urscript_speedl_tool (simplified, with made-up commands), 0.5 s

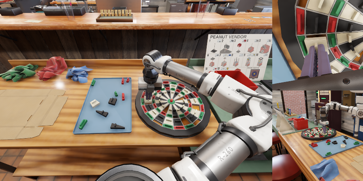R 66 468 434, 0 100 0, 100 0 1, 4. Base. Camera 526, 0 69 72, 100 0 0

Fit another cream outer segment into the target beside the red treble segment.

speedl(in_tool([0.000, 0.002, 0.045, 0.00, 0.00, 0.01]), a=5)
rq_move(214)
set_base([0.000, 0.000, 0.000])
